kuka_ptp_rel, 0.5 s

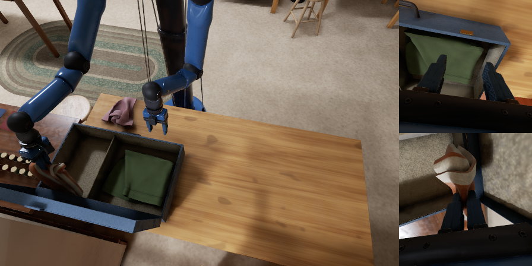R joints 4 51 51 2 -83 84, 775 -254 277, 33 1 -94, 94 4 33, 12. L joints -16 8 116 -4 -112 16, 482 116 233, 21 1 -98, -4 100 0, 61. Torso joints 776. Base. Camera 942 451 1170, -46 -14 -88, -26 96 -1

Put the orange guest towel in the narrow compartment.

R: PTP_REL {A1 0.15, A2 -2.79, A3 -2.58, A4 -0.05, A5 2.93, A6 -0.26}
R: GRIP(7.5)
